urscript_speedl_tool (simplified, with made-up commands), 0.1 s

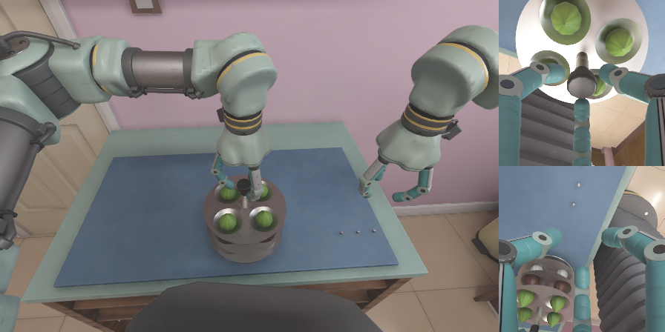R 259 371 300, -1 100 0, -17 0 -99, 47, tips 0 -31 147, 27 15 147, -27 16 147. L -11 383 317, 0 100 0, 55 0 83, 40, tips 0 28 147, 24 -14 147, -24 -14 146. Base. Camera 598, 0 72 69, 100 0 0

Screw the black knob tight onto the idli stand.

right: speedl(in_tool([0.000, 0.000, 0.000, 0.00, 0.00, 0.00]), a=5)
right: rq_move(171)
right: set_thumb([0.000, 0.000, 0.000])
right: set_index([0.000, 0.000, 0.000])
right: set_middle([0.000, 0.000, 0.000])
left: speedl(in_tool([0.000, 0.000, 0.000, 0.06, -0.02, -2.06]), a=5)
left: rq_move(184)
left: set_thumb([0.000, 0.000, 0.000])
left: set_index([0.000, 0.000, 0.000])
left: set_middle([0.000, 0.000, 0.000])
set_base([0.000, 0.000, 0.00])
